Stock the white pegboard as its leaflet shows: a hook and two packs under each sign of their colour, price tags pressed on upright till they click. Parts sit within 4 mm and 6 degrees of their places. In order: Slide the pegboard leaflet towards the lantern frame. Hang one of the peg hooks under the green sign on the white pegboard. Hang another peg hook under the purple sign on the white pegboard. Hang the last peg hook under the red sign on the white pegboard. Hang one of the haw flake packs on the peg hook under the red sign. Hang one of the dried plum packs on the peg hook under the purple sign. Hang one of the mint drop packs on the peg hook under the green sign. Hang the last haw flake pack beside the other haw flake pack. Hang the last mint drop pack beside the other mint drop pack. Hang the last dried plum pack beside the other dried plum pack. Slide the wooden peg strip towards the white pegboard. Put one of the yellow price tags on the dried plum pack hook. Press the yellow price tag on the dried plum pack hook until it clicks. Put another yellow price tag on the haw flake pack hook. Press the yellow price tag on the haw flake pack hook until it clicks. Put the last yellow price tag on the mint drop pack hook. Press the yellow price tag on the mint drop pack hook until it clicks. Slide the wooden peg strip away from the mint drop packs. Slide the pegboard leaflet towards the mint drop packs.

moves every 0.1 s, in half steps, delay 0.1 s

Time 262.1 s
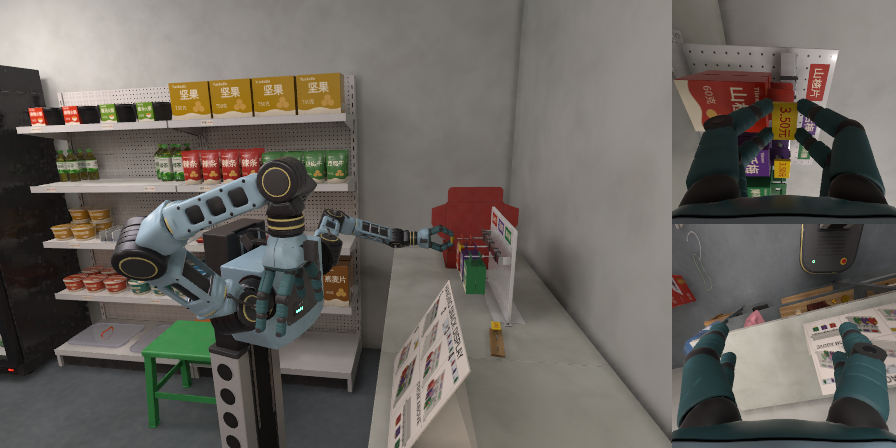C515 R479580403500600500542500591112t519434631i519566631m481566631r481434631e411556420 L616625642598498480499400503022t519520631i519482631m481481631r481519631e493601632

L520496495
L516496495
L510498497
L505498497
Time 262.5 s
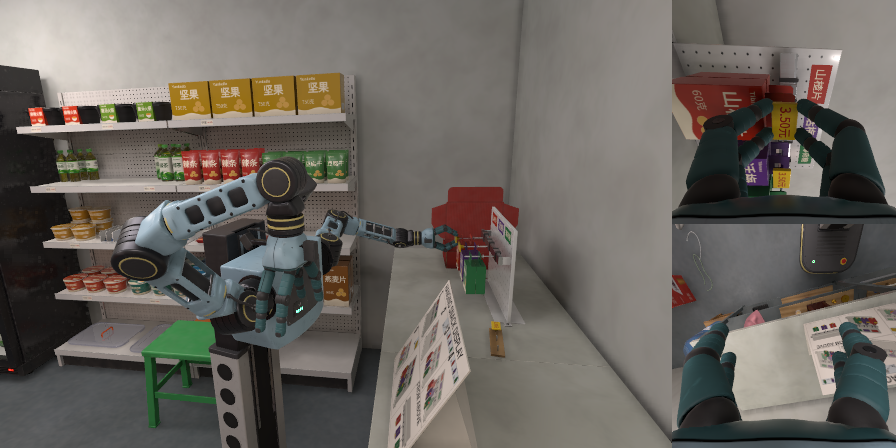C515 R479580403500600500542500591112t519434631i519566631m481566631r481434631e411556420 L620625642598498480499400503022t519520631i519482631m481481631r481519631e496602631

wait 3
L497498499t500490497i500518493m500518493r500483494
Lt500497499i500506498m500506498r500494498
L496498500t500501500i500499500m500499500r500501500
L495498499t500503500i500497500m500497500r500503500
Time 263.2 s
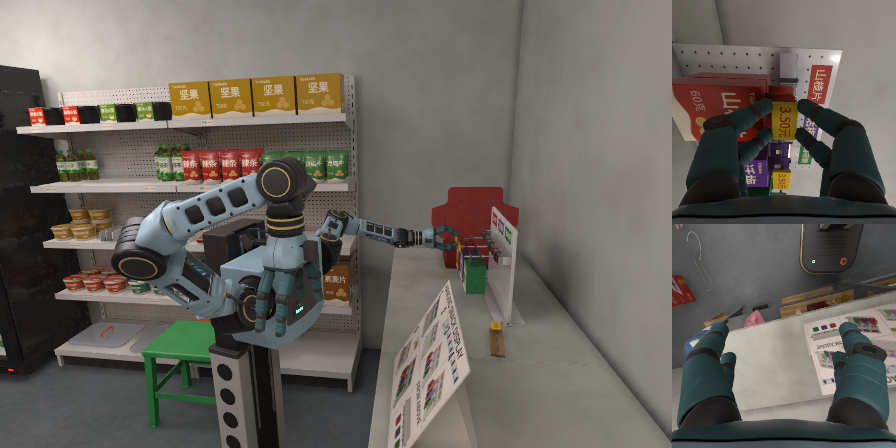C515 R478580403500600500542500591112t519434631i519566631m481566631r481434631e411556420 L620625642598498480498400503023t519520631i519481631m481481631r481520631e497602631

L491498501t500505500i500495500m500495500r500505500
L488498500t500507500i500492500m500493500r500507500
L482498501501500497500t500504500i500494500r500505500
L478500499504500495500m500497500
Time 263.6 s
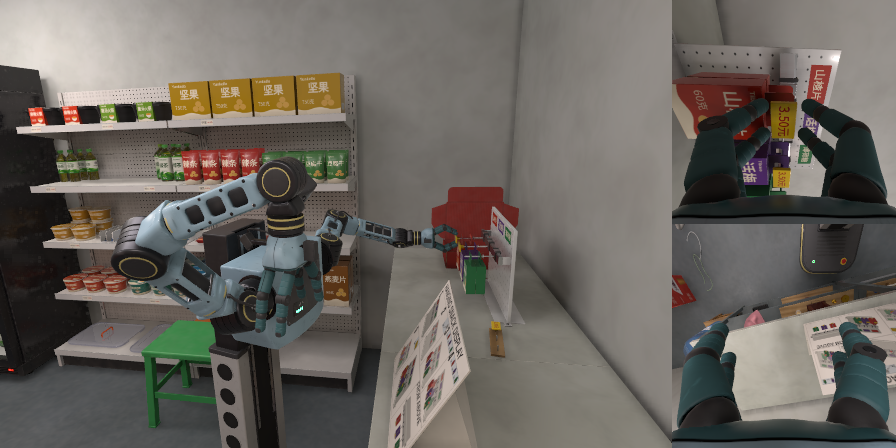C515 R479580403500600500542500591112t519434631i519566631m481566631r481434631e411556420 L619625642598498480498400503036t519527631i519475631m481475631r481526631e496601632

L481500500i500499500
hold
hold
hold
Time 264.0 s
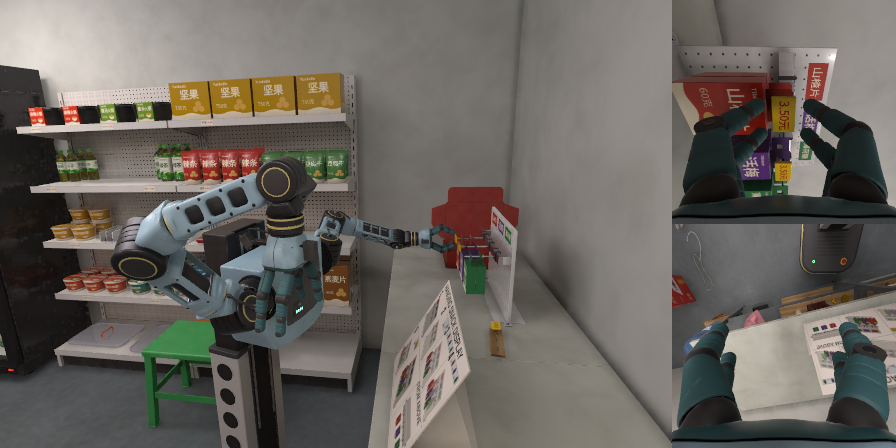C515 R478580403500600500542500591112t519434631i519566631m481566631r481434631e411556420 L617625642598496481496400501039t519528631i519473631m481473631r481527631e494602632

Lt500495500i500506500m500506500r500494500
Lt500489500i500512500m500512500r500488500
Lt500489501i500512500m500512500r500488500
Lt500497500i500506499m500506499r500495499
Lt500487495i500521491m500521491r500480491
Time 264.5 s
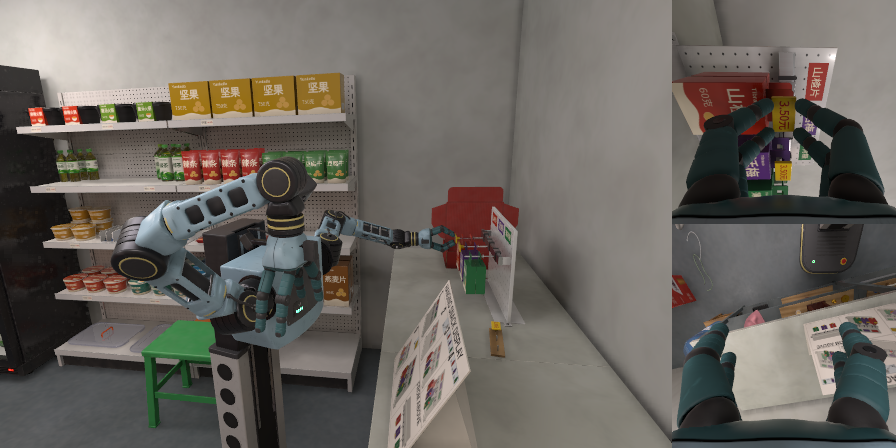C515 R479580403500600500542500591112t519434631i519566631m481566631r481434631e411556420 L617625642598496480496400501019t519518631i519483631m481483631r481517631e494602632

Lt500495499i500507498m500507498r500493498
Lt500486495i500519492m500519492r500480492
Lt500503503i500492504m500493504r500506504
hold
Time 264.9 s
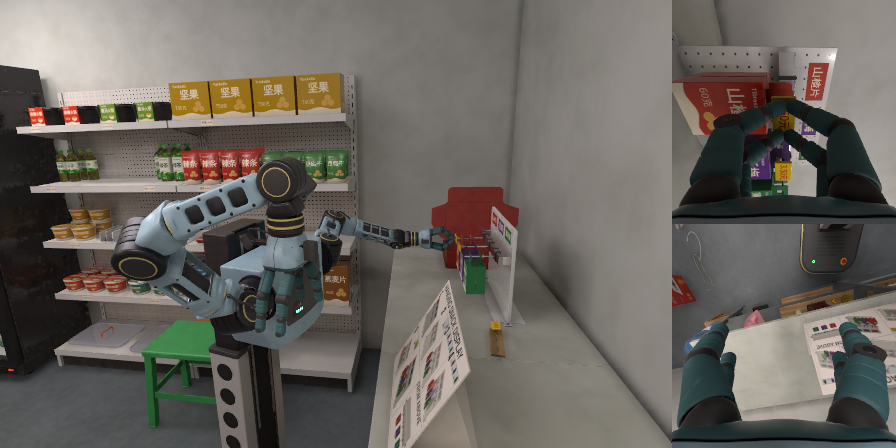C515 R479580403500600500542500591112t519434631i519566631m481566631r481434631e411556420 L617625642598496480497400501000t519508628i519496627m481494627r481506627e494602632

L502496499
L506496499i500495502
L510496497t500501500
L514498496r500501500
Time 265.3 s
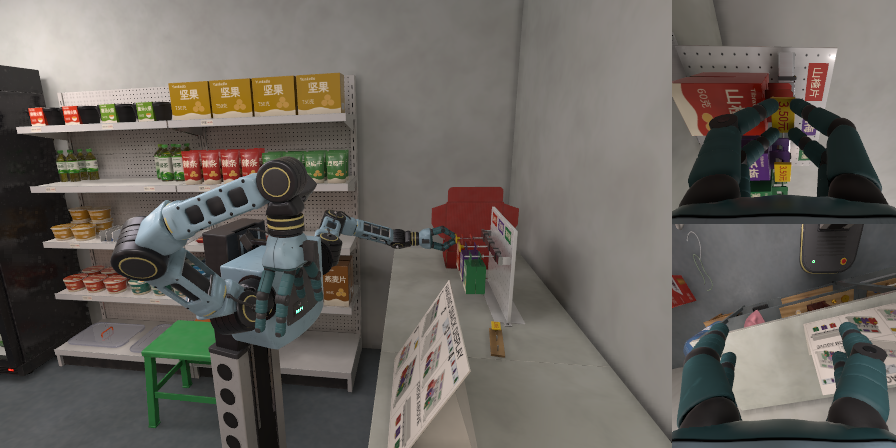C515 R478580403500600500542500591112t519434631i519566631m481566631r481434631e411556420 L617625642598496480496400501011t519513631i519487631m481487631r481513631e494602632

L518496494m500499500r500501500
L522498494
L524498493m500498501
L524500493i500498501m500497501
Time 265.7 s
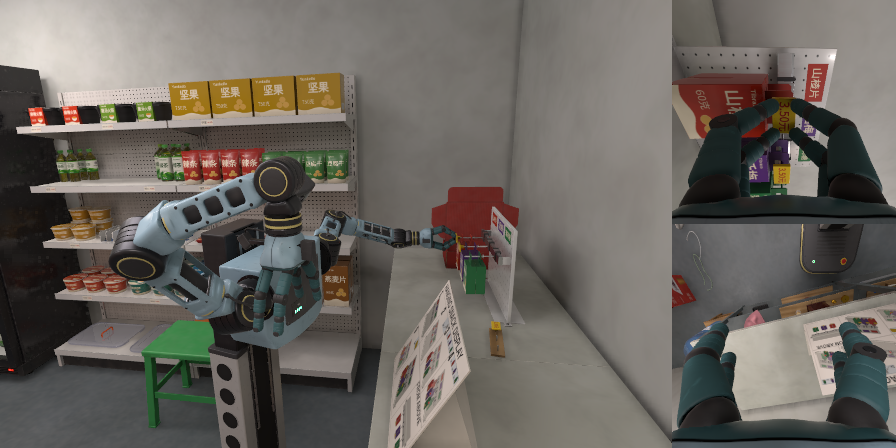C515 R478579403500600500542500591112t519434631i519566631m481566631r481434631e411556420 L618624642598496481497400501011t519514631i519487630m481488630r481514631e495602632

hold
hold
L518502494i500497502m500496502
L511502496
L507502496m500496503
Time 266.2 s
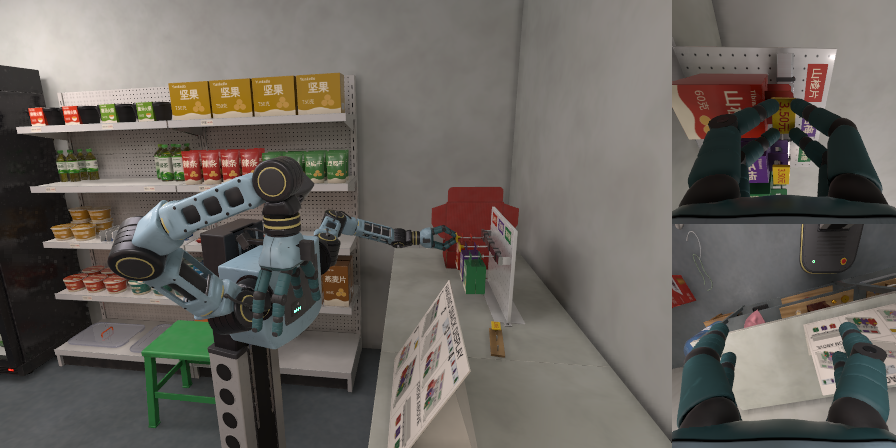C515 R477579403500600500542500591112t519434631i519566631m481566631r481434631e411556420 L618624642598497481497400501011t519514631i519487630m481488630r481514631e496602632

L503502498500500500500t499500500m500495503
L501502497i500496502
L498500497
L496500498
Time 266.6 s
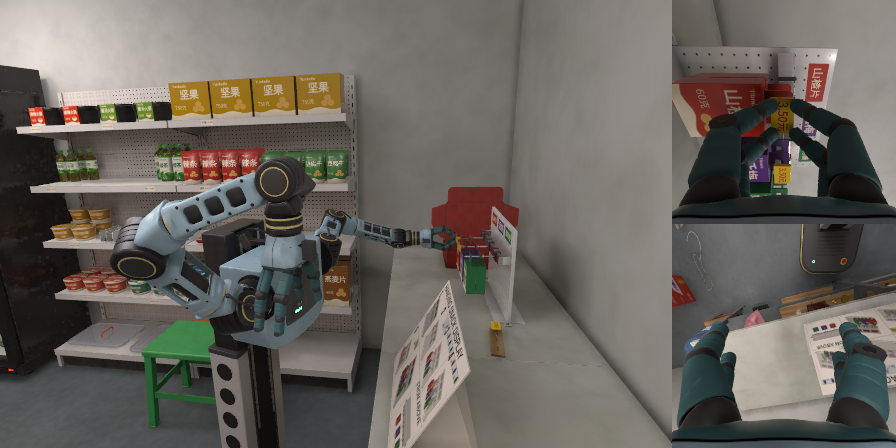C515 R478580403500600500542500591112t519434631i519566631m481566631r481434631e411556420 L618625642598497481497400501012t518514631i519486631m481486631r481514631e495601632

L495500499t501500500
Li500499501
Li500501500m500500499
Li500502499m500502499
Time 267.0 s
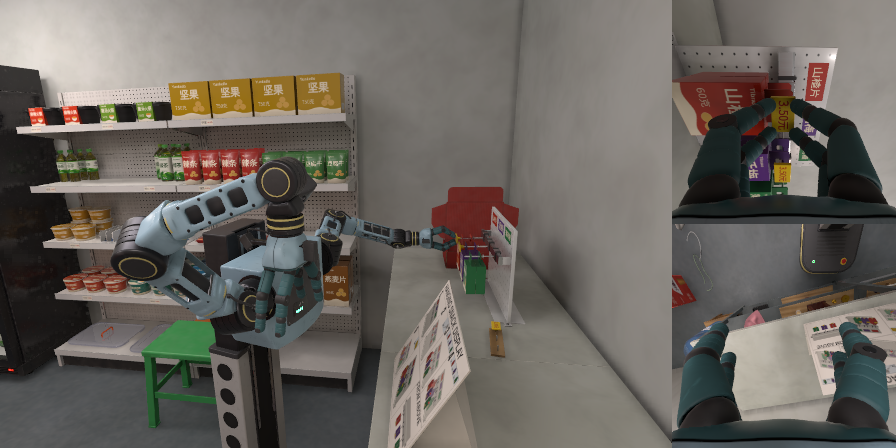C515 R479580403500600500542500591112t519434631i519566631m481566631r481434631e411556420 L618625642598497481497400501014t519514631i519484632m481483633r481514631e494601632

hold
Lm500502499
hold
Lt500512500i500489500m500489499r500512500
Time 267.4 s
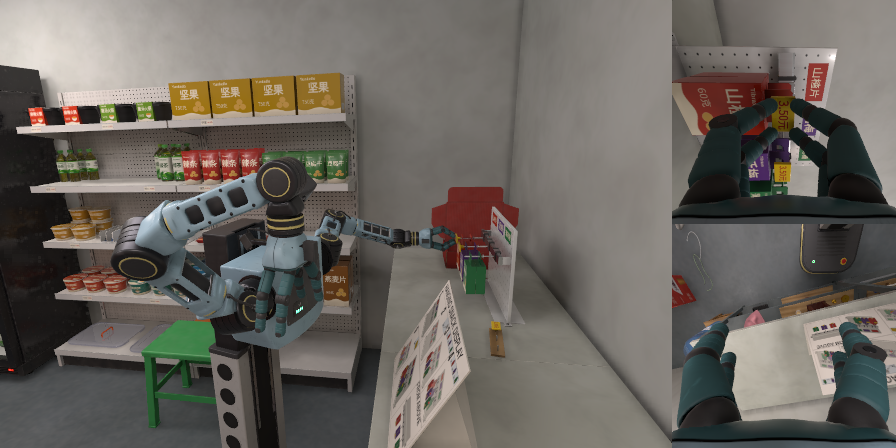C515 R478580403500600500542500591112t519434631i519566631m481566631r481434631e411556420 L617625642598497481497400501012t519514631i519486631m481485631r481514631e494601632

Li500488500
Lm500490500
hold
hold
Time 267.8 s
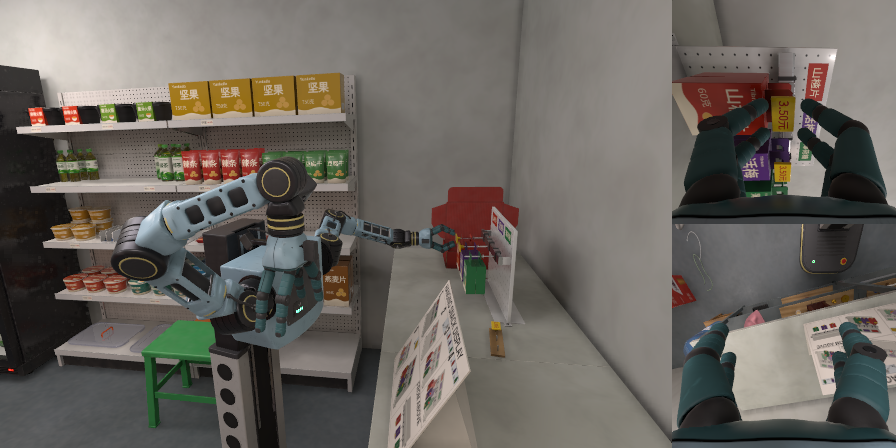C515 R479580403500600500542500591112t519434631i519566631m481566631r481434631e411556420 L617625642598497481497400501033t519525631i519476631m481476631r481524631e494601632

hold
L501498497
L507498496e503512501
L513498495e512510500
L516498495
